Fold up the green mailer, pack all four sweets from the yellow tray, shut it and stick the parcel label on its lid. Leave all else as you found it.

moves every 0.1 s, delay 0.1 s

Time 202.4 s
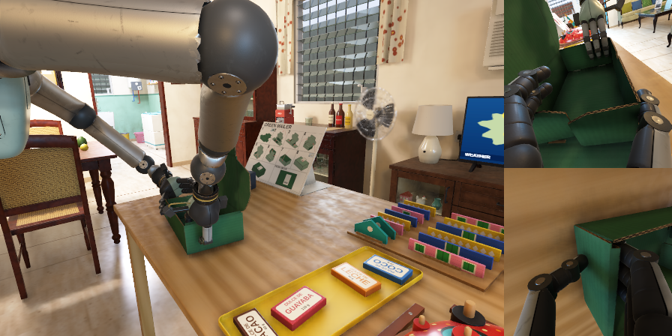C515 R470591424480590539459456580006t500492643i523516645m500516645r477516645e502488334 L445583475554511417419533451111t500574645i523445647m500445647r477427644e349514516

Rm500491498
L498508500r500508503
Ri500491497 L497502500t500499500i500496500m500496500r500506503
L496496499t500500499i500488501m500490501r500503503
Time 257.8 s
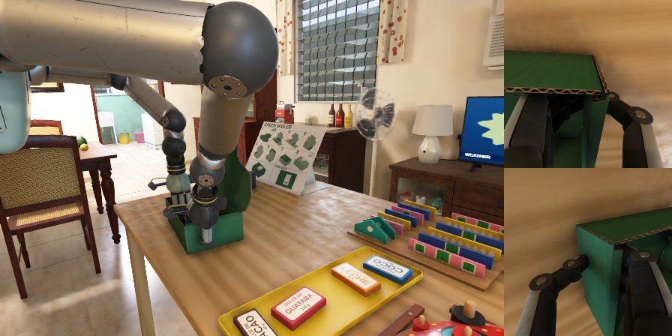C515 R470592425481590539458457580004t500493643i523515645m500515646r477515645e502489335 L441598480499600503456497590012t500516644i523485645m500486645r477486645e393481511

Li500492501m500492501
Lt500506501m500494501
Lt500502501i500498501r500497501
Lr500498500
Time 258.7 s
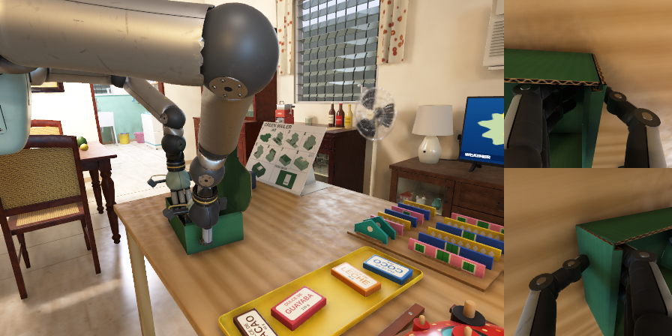C515 R470592425481590539458457580004t500493643i523515645m500515646r477515645e502489335 L441591480499600503456497590029t500525645i523477647m500478647r477477646e392476512

L502462502e494479503
L503466505e495480502
Ri500486495 L505471508499500500500e494482502
L507480513498500499500e495488501
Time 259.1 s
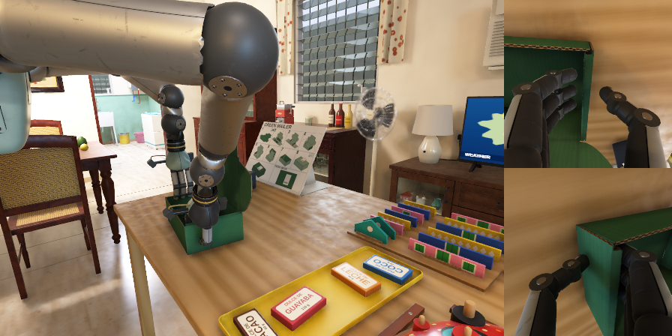C515 R470593426481590539458457580004t500493643i523515645m500515645r477515645e502489335 L443577482500600502456498590029t500525645i523477647m500478647r477477646e389467513

L508489518498500499500e495496502
L508497517e497500502
L505503513499500499500
L502508506
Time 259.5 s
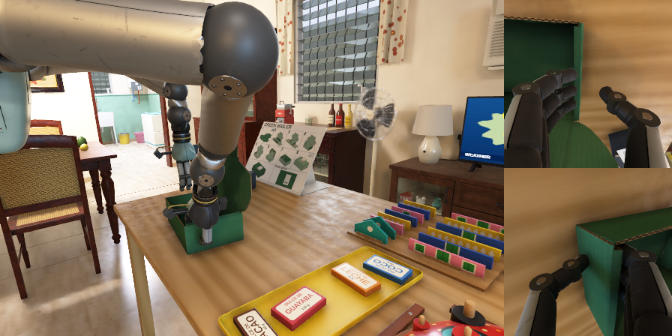C515 R470592426481590539458457580004t500493643i523515646m500515646r477515645e502489335 L447575489501600500456500590029t500525645i523477647m500478647r477477646e387466515

L500510502
L499510500500500500500
L500509500
L499509500
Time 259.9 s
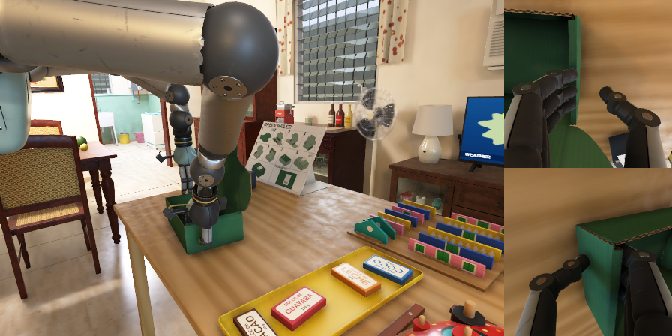C515 R470592426481590539458457580004t500493643i523515646m500515646r477515645e502489335 L447578489501600499456501590028t500525645i523479646m500479646r477478646e387469515

L499510500i500498501m500498501
L499510501m500497501r500498501
Li500496502
Lm500495502r500496502
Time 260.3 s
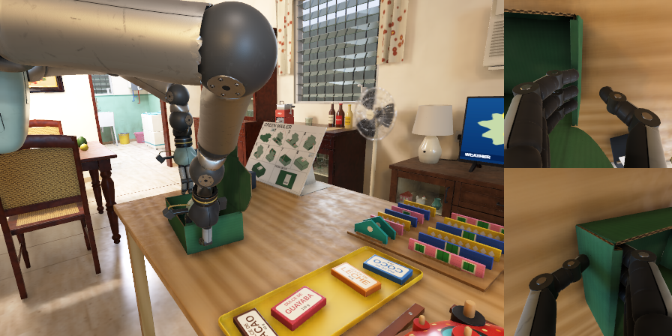C515 R470592426481590539458457580004t500493643i523515646m500515646r477515645e502489336 L447578489501600498456502590027t500525645i523480645m500480645r477479645e387469515

Li500495503
Lm500494503
Li500494503r500495503
Lm500494503
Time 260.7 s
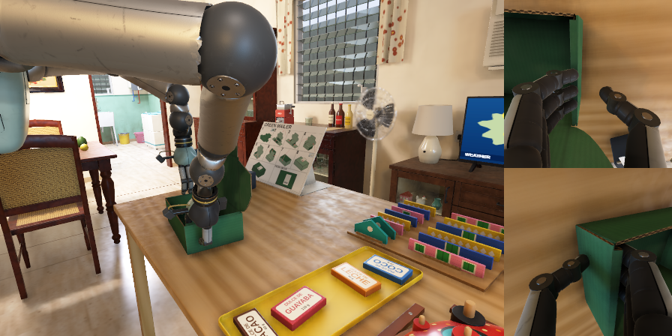C515 R470592426481590539458457580004t500493643i523515646m500515646r477515645e502489336 L447578489501600498456502590028t500525645i523479646m500479646r477478646e387469515

L498510501i500494503m500494502r500495502
Lm500494502
Li500494503r500495502
L498511500m500493502
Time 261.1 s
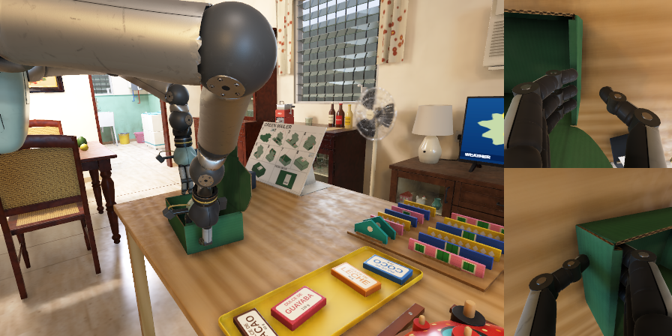C515 R470592426481590539458457580004t500493643i523515646m500515646r477515645e502489336 L447578489502600498456502590029t500525645i523478646m500478646r477478646e387469515

L497513499502499501500r500495502
L497514499i500493503
L497515499502499501500
L496516499m500492503r500494502
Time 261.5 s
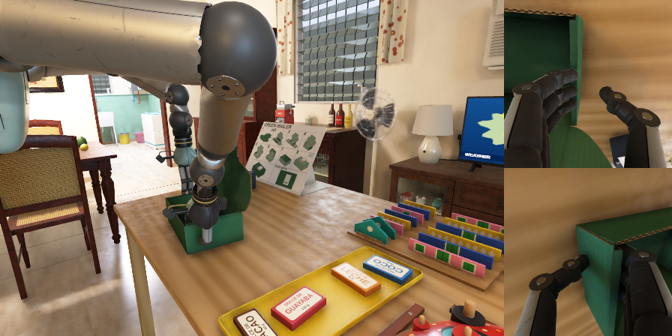C515 R470592426481590539458457580004t500493643i523515646m500515646r477515645e502489336 L447578489502600498455503589028t500525645i523479646m500479646r477478646e387469515

Li500492504
L497508499i500491504m500491503
L497493499r500493502
L504482490500500500500i500491503
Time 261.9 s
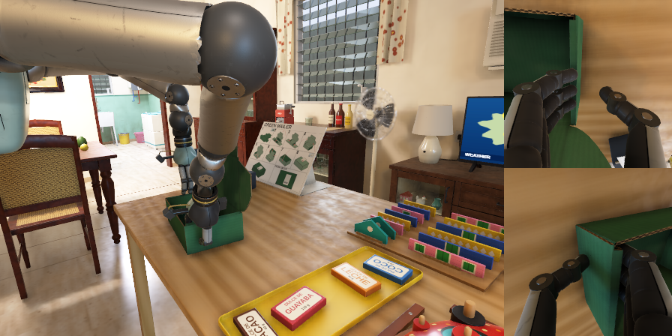C515 R470593426481590539458457580004t500494643i523515646m500515645r477515645e502489335 L447577489501600498455502589034t500525645i523474649m500473648r477474648e387469515

L516479476496500496500i500499500m500501500r500501500e506490496
L526486463492500494500i500505498m500505498r500504499e514497492
L531495456490500494500m500506498
L534500454489501494500i500505498r500503499
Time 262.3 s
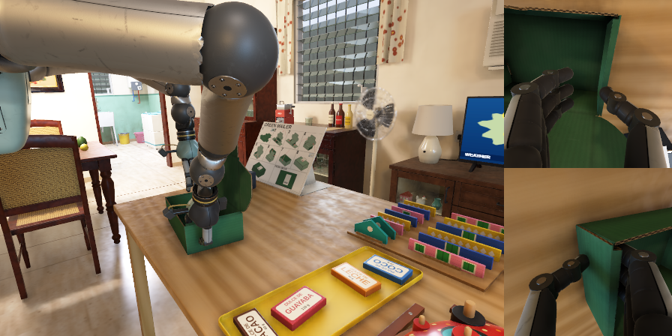C515 R470592425481590539458457580004t500493643i523515646m500515646r477515645e502489335 L457572475507599488455514588032t500525645i523474648m500475647r477475647e391468512

L535501454489501493500r500502499
L534500454489500492500
L533500455489500492500e517516489
L531503457490500493500e519517487
